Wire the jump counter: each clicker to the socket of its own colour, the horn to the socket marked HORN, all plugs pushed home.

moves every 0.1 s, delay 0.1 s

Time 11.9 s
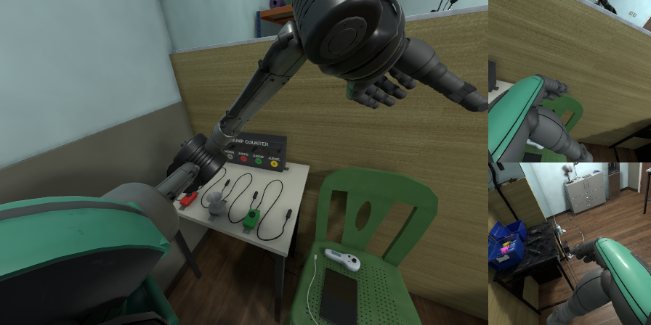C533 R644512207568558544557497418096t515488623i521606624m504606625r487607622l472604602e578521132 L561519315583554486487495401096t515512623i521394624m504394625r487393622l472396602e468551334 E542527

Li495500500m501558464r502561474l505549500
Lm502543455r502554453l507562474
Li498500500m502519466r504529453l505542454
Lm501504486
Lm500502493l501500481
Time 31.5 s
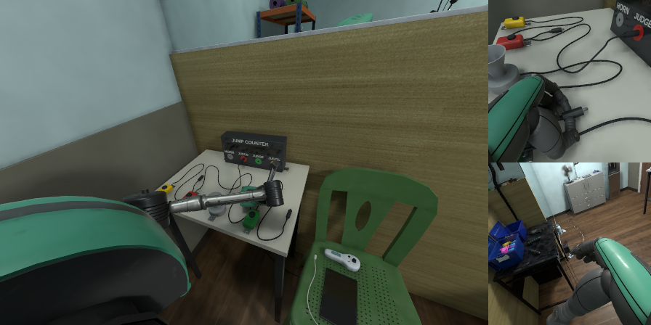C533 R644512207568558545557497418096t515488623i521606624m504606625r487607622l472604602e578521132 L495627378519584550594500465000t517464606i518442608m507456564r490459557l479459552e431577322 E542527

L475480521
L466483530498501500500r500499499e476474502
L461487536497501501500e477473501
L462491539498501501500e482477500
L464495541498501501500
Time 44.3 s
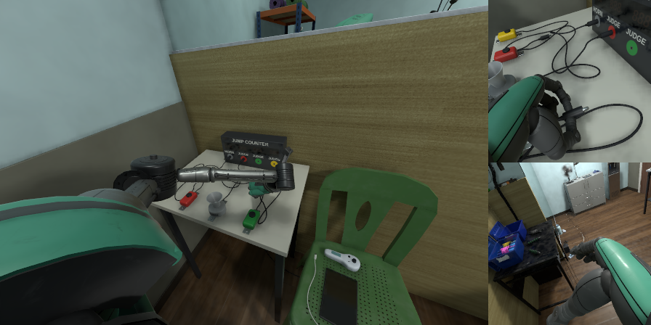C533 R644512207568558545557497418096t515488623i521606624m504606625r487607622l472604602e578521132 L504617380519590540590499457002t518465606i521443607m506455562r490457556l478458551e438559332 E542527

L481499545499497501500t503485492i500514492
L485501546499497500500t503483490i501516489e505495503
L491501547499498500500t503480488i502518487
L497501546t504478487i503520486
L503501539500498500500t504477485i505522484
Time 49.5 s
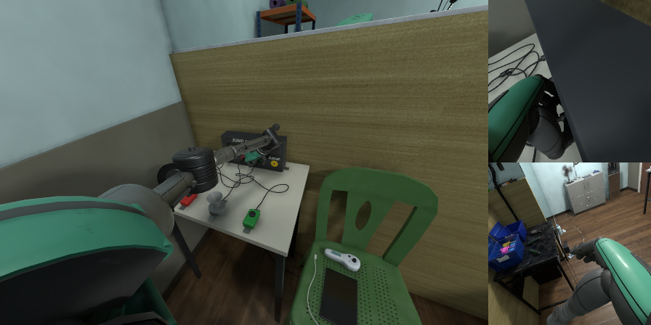C533 R644512207568558545557497418096t515488623i521606624m504606625r487607622l472604602e579521132 L501617422514596523589498455000t517463605i519442608m506455562r490457556l478458551e464557334 E542527

hold
hold
hold
L503499499t501488493i502513492
L504499500t499500500i500501500
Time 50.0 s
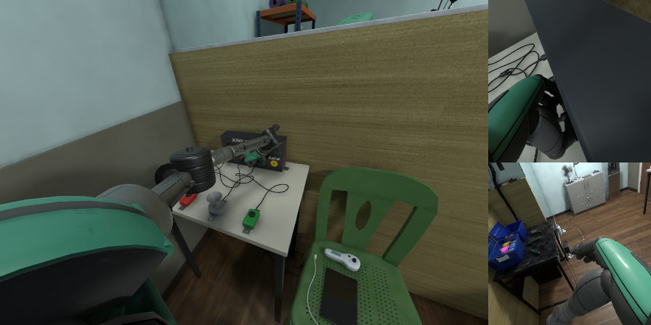C533 R644512207568558544557497418096t515488623i521606624m504606625r487607622l472604602e579521132 L501617421514596523589498455000t518463605i519442608m506455562r490457556l478458551e462557334 E542527

Lt500501500i499500500
Lt500502500i498500499
L503499500t500502500i499499499
L502498500t500503500i499499499
L500492498t500508502i499494499m500501504r500502504l500500502
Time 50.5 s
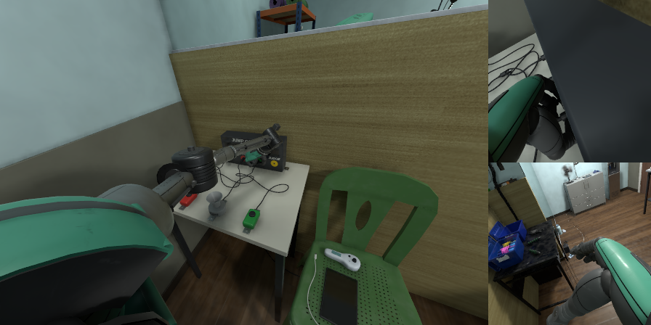C533 R644512207568558544557497418096t515488623i521606624m504606625r487607622l472604602e579521132 L501617422514596523589498455005t517466605i518437609m506455562r490457556l478458551e463557334 E542527

L496486495i499494499m500502507l500501503e487492503
L489486490501499500500t500504501i499495499m500501508r500502507l501502506
L479491487502499499500t500501500i500499500m500500507
L467495486504498498500i500501500m500500505l500500503
L457495486505498498500r500500502l500500502
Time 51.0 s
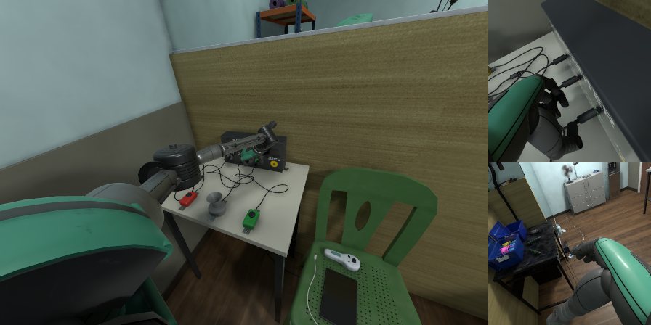C533 R644512207568558545557497418096t515488623i521606624m504606625r487607622l472604602e578521132 L495612418515596526589498455014t517473607i517432608m506456572r490459563l479460557e453555335 E542527

L452497488505498498500r500500502
L451498491505498498500r500500502
L451500493505497498500l500500501
L451502494505497498500
L451504494505498498500
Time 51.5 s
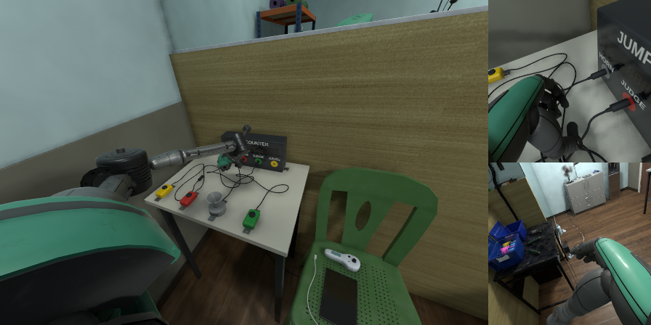C533 R644512207568558545557497418096t515488623i521606624m504606625r487607622l472604602e578521132 L470611413517592536591499459013t517473607i517433608m506457574r490460566l479460559e426552329 E542527

L451504495505498498500l500501501
L451506496505498498500
L451508496505498498500
L452512497505497498500
L456515498505497498500
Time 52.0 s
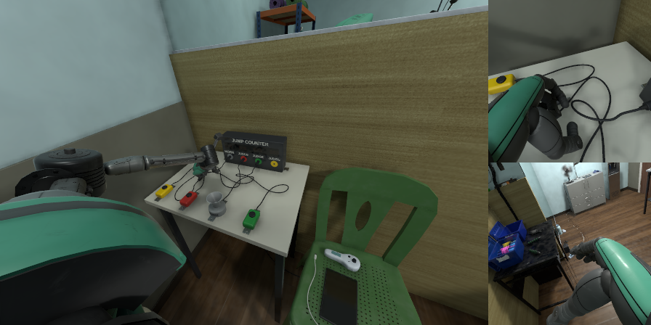C533 R644512207568558545557497418096t515488623i521606624m504606625r487607622l472604602e578521132 L444614410518587546593500463013t517473607i517433608m506457574r490460566l478461560e408545319 E542527

L467518498504498499500
L480518499504499499500
L491512499
L497504500
hold
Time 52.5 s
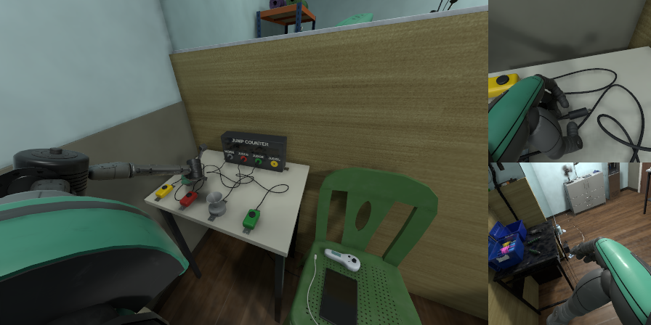C533 R644512207568558545557497418096t515488623i521606624m504606625r487607622l472604602e579521132 L431622410519583552594500465013t517473607i517433608m506457574r490460566l478461560e403542315 E542527

hold
L499502504500503500500
L497505509500505500500
L497507508500504500500t500497499i500504499l501500499
L498508505t500498500i500502500l501500500
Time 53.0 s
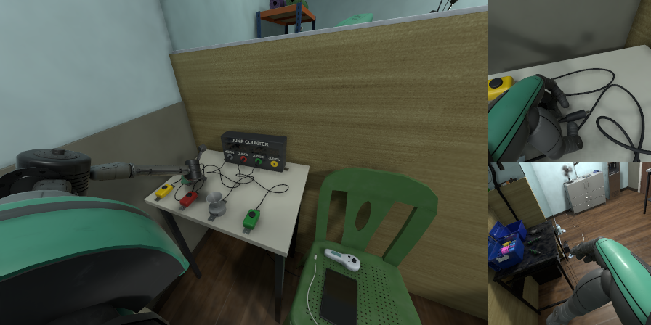C533 R644512207568558545557497418096t515488623i521606624m504606625r487607622l472604602e579521132 L430623412521583551592500461013t517473607i517433608m506457574r490460566l478461560e403542315 E542527

L499507502t501496498i501504498l500500499
L500506500t501489496i502510496m500500497r500500497l500500498
L501504499t500498501i500504501m500500501r500500501l500499500
Lt500500502i500502502r500500501l500500501
L501501499t500499499i500503499m500500501r500500501l500500501
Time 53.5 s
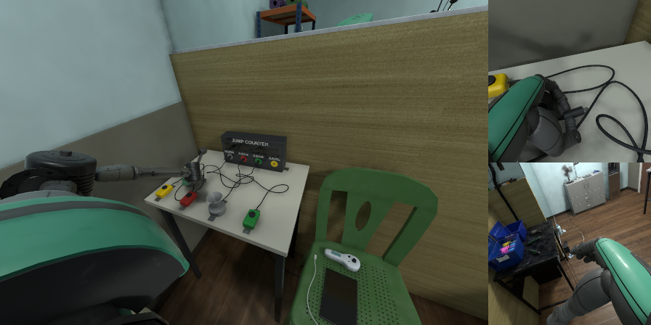C533 R644512207568558545557497418096t515488623i521606624m504606625r487607622l472604602e578521132 L430626413522583551592500460003t518466605i518440607m506457573r490460565l479461559e405544316 E542527

Lt502487493i503514492m500500497r500500498l500500498
Lt502480488i504520488r500500497l501500497
Lt501484492i502516492m500500497
Lt502483491i502516491m500500497r500500497l501499497
Lt502481489i503518488m500500497r500500497
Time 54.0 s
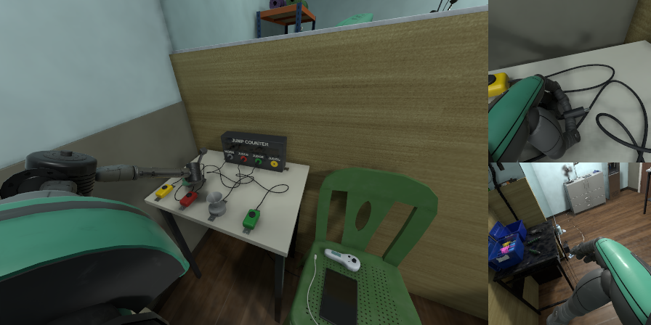C533 R644512207568558545557497418096t515488623i521606624m504606625r487607622l472604602e578521132 L430626413521583551592501460001t518465606i520442607m506457570r490460563l479461557e405544316 E542527

Lt503479487i504520486m500500497l500500498
Lt503477485i505522484m500500497r500500497l500500498
Lm500500497l500500498
Lm500500497r500499497l500499498
L501499500m500499498l500499498
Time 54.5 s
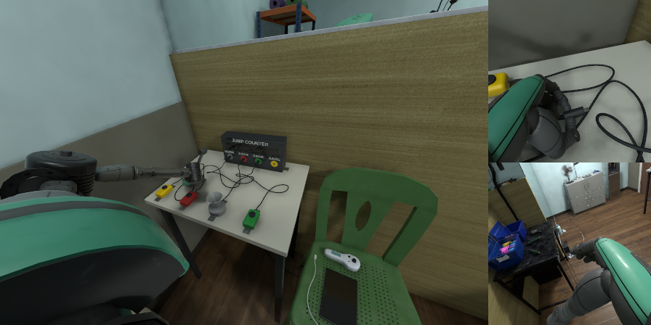C533 R644512207568558545557497418096t515488623i521606624m504606625r487607622l472604602e578521132 L430626413522583551592500460000t518465606i518442608m506457565r491460559l479460553e405544316 E542527

L505489499
L511478497m500499499r499499499l500499499
L525472491499500500500
L540472487
L548478485499500501500r500499499
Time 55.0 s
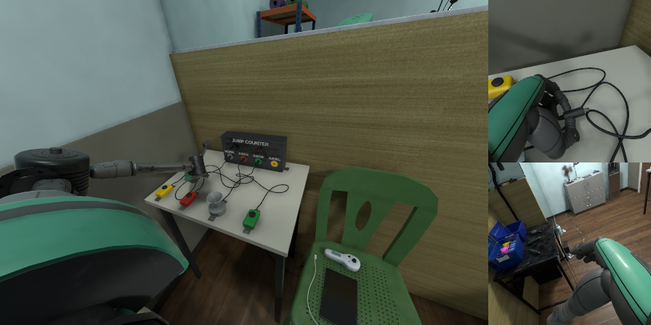C533 R644512207568558544557497418096t515488623i521606624m504606625r487607622l472604602e579521132 L438617410521584550592500461001t517464606i518442608m506455563r490458557l478459551e404542315 E542527

L552484486498500501500
L554489487
L554493487498499500500e526512519
L554496488498499501500
L555496490498500501500
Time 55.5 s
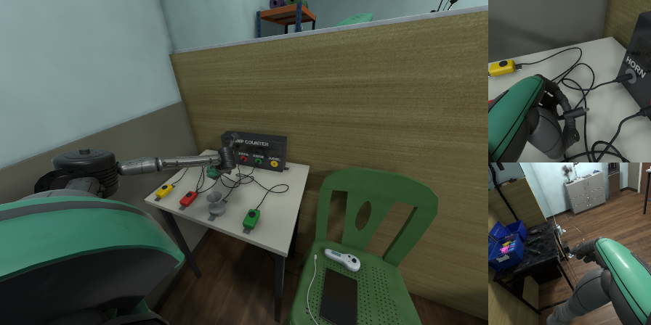C533 R644512207568558544557497418096t515488623i521606624m504606625r487607622l472604602e579521132 L467610403520585548592500462001t517464606i518442608m506455563r490458556l478459551e412547322 E542527

L555500492498500501500
L555501494
L556504497499500501500
L555506502498499501500
L554509509e556510509
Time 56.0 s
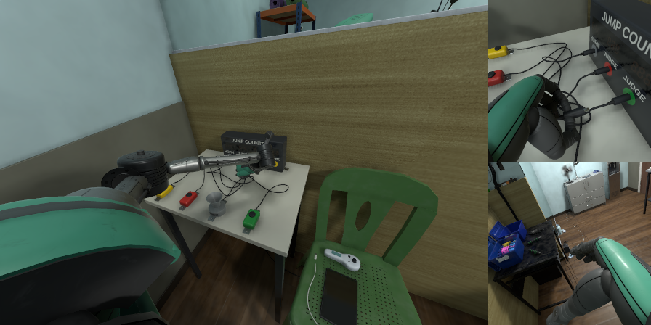C533 R644512207568558544557497418096t515488623i521606624m504606625r487607622l472604602e579521132 L497612400518587545592500462001t517464606i518442608m506455563r490458556l478459551e433555332 E542527

L550511515499500500500e556507504
L537511519499500500500e548506500
L523510519499500500500
L510506513
hold
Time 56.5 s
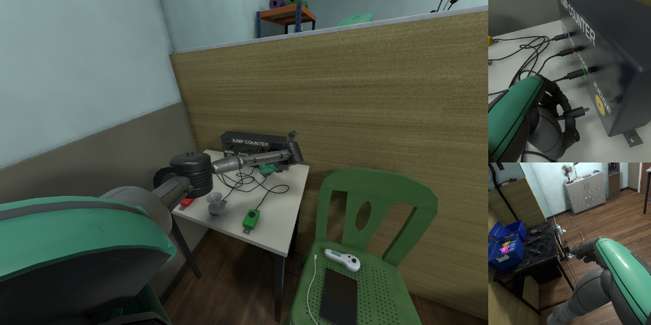C533 R644512207568558544557497418096t515488623i521606624m504606625r487607622l472604602e578521132 L517617408517589543593500463001t517464606i518442608m506455563r490458556l478459551e460560334 E542527

hold
hold
hold
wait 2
L499500500
hold
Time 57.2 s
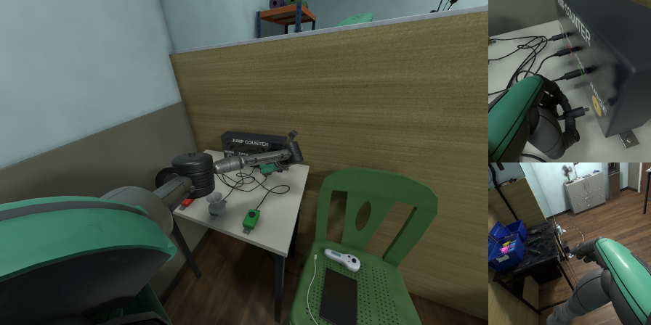C533 R644512207568558544557497418096t515488623i521606624m504606625r487607622l472604602e578521132 L517617409517589543593500463001t517464606i518442608m506455563r490458556l478459551e462560333 E542527

hold
L500500500
hold
L501500501
L501499502500499500500
L502499503500498500500
L502499504500497500500
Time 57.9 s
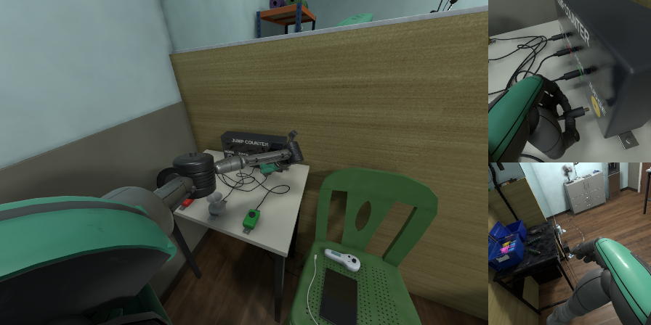C533 R644512207568558544557497418096t515488623i521606624m504606625r487607622l472604602e579521132 L517618409517589543593500463001t517464606i518442608m506455563r490458556l478459551e462560333 E542527

L502499504
L502499503500498500500
L501499503
L502499503500499500500
L502500503
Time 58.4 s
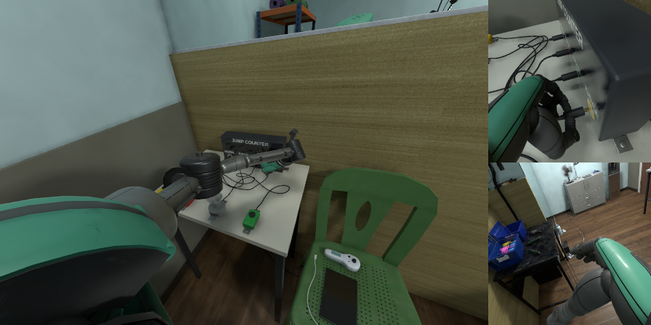C533 R644512207568558544557497418096t515488623i521606624m504606625r487607622l472604602e578521132 L518617411515589544594500467001t517464606i518442608m506455563r490458556l478459551e467560333 E542527

L501500502
L501499503
L501499504
L502499504
L503499505
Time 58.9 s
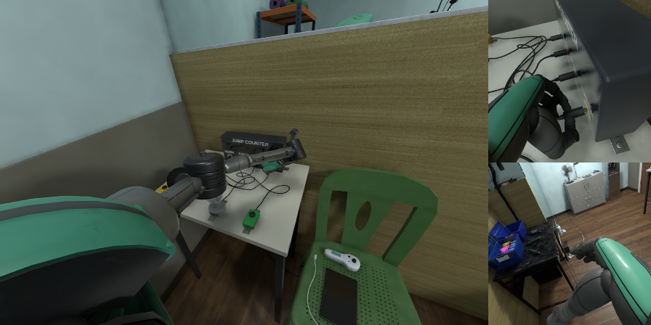C533 R644512207568558545557497418096t515488623i521606624m504606625r487607622l472604602e579521132 L518618412515589543594500467001t517464606i518442608m506455563r490458556l478459551e469560333 E542527

L505499506
L505499506
L506500506
L507499506
L508499507
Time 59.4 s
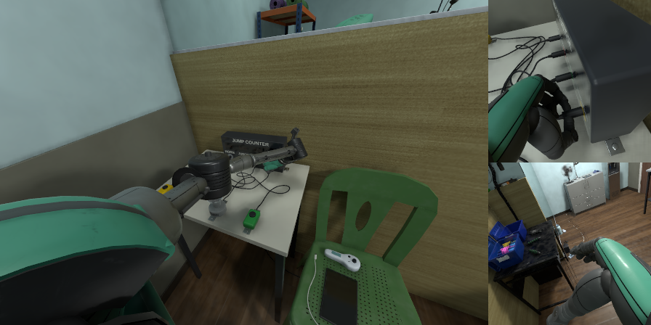C533 R644512207568558545557497418096t515488623i521606624m504606625r487607622l472604602e579521132 L520618414515589544595500468000t516463605i518441608m506455563r490458556l478459551e473560332 E542527

L509500508
L510500509
L510499509
hold
L507500505
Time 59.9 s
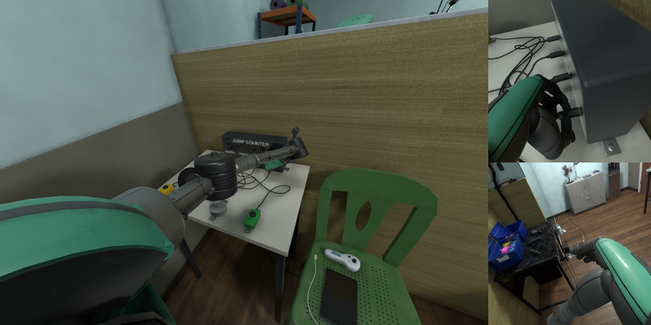C533 R644512207568558545557497418096t515488623i521606624m504606625r487607622l472604602e579521133 L521618416514589544595500468000t512462604i518440608m506455563r490458556l478459551e477560332 E542527

L505500502
L504500501
L504499500
hold
hold
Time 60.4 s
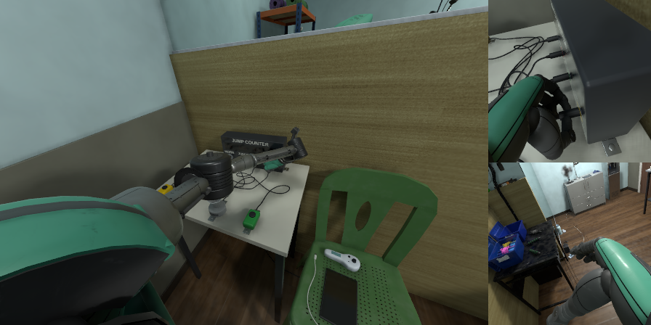C533 R644512207568558545557497418096t515488623i521606624m504606625r487607622l472604602e579521132 L520617415515589544595500468000t513462604i518440608m506455563r490458556l478459551e474560331 E542527

L502500498
L500499496
hold
L500499497
hold
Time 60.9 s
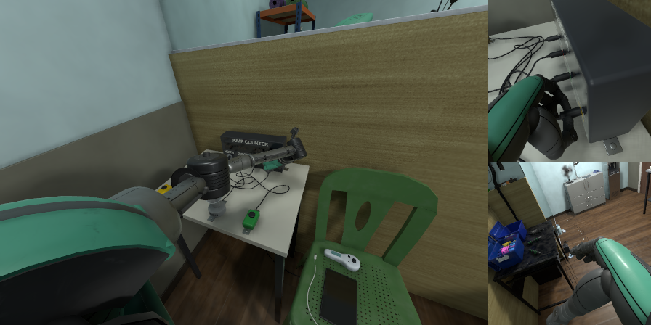C533 R644512207568558544557497418096t515488623i521606624m504606625r487607622l472604602e578521132 L519618414515589544594500467000t515463605i518441608m506455563r490458556l478459551e471560331 E542527

hold
L502499500t504483490i504518488
L503499501t501494497i501507497
Lt500501500i501500500
L502499500i500499500
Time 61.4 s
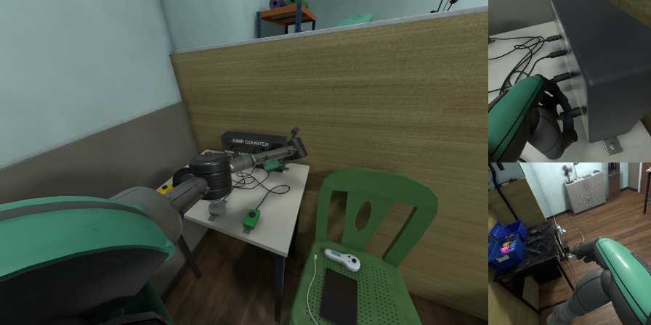C533 R644512207568558545557497418096t515488623i521606624m504606625r487607622l472604602e579521132 L520617414515589543594500467000t515463605i518441609m506455563r490458556l478459551e473560332 E542527

L502499500t501502500i500499499
L501498500t501503500i500499499
L499492498t501506502i500496499m500500502r500501501l500501501
L496486495t501508502i499494499m500501506r500503503l501502503
L493485489t501506500m500502507r500502506l500502505
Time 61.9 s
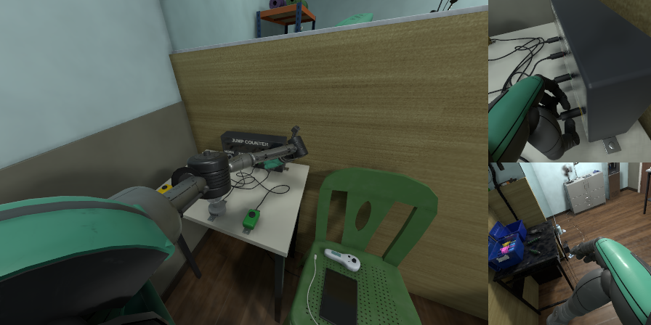C533 R644512207568558544557497418096t515488623i521606624m504606625r487607622l472604602e578521132 L520615414515589544594500467008t516468606i518436608m506456564r490458557l478459551e472559332 E542527

L491486482t501503500i499498500m500501507e475493506
L487482474m500500505r500500503l500500502
L484477469i500501500r500500502l501500502
L484474467r500500502
L484473467m500500501r500500502
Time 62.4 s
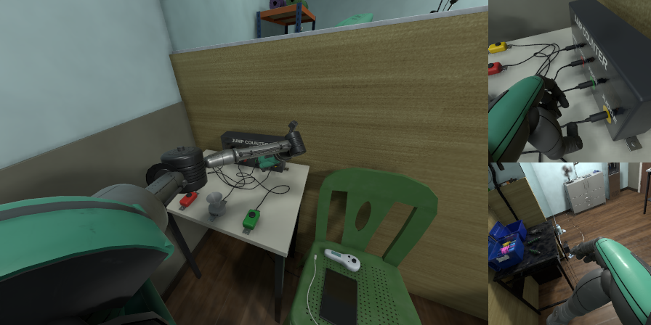C533 R644512207568558545557497418096t515488623i521606624m504606625r487607622l472604602e579521132 L514605402516588544594500467013t517473607i517433608m506457573r490460563l479461557e457556335 E542527

L484473468r500500502l500500502
L485474469r500500502
L487478474l500500502e482490500
L491483481
L495490490
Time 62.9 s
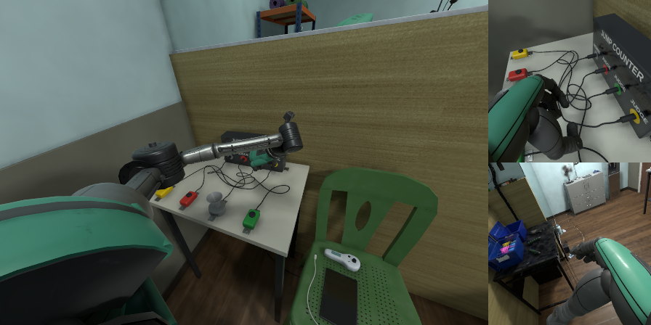C533 R644512207568558544557497418096t515488623i521606624m504606625r487607622l472604602e579520132 L507591386516588544594500467013t517473607i517433608m506457574r490460566l478461559e443552335 E542527

hold
hold
L500500500
hold
hold
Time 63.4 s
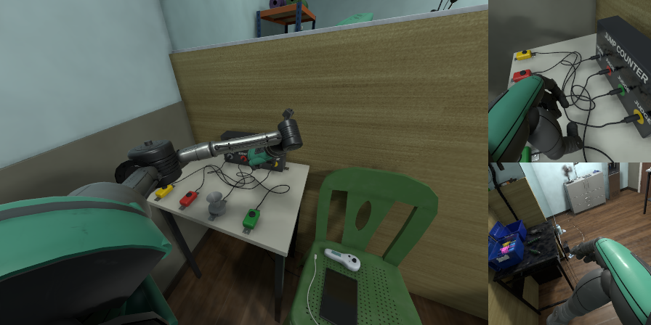C533 R644512207568558544557497418096t515488623i521606624m504606625r487607622l472604602e579521132 L506590384515589544594500467013t517473607i517433608m506457574r490460566l478461560e441551334 E542527

hold
hold
hold
hold
hold
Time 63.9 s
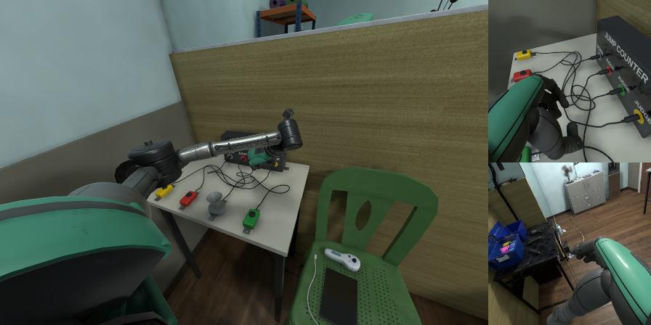C533 R644512207568558545557497418096t515488623i521606624m504606625r487607622l472604602e579521132 L506590384515589544594500467013t517473607i517433608m506457574r490460566l478461560e441551334 E542527

done
